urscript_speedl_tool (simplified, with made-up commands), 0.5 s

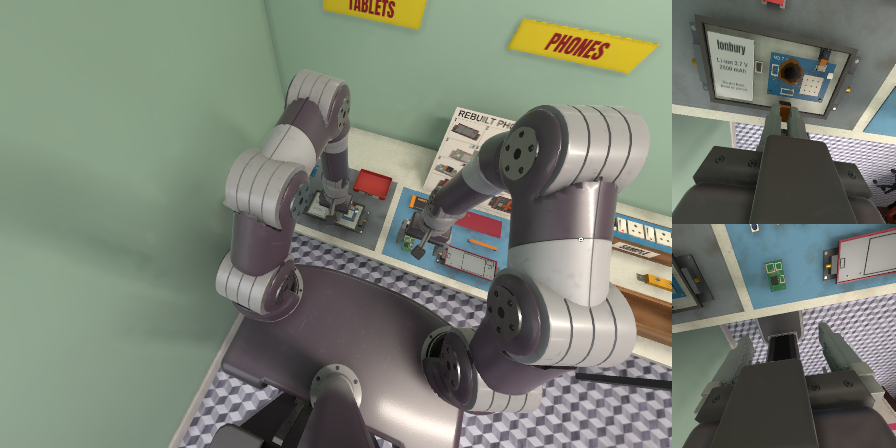R 229 680 272, 0 100 0, 93 0 -36, 94. L 1 779 418, 1 100 1, 93 0 -37, 13. Camera 845, 0 90 44, 100 0 0

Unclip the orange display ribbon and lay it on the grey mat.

right: speedl(in_tool([-0.001, 0.000, 0.000, 0.00, 0.00, 0.00]), a=5)
right: rq_move(0)
left: speedl(in_tool([-0.062, -0.002, 0.082, 0.00, 0.00, 0.00]), a=5)
left: rq_move(254)
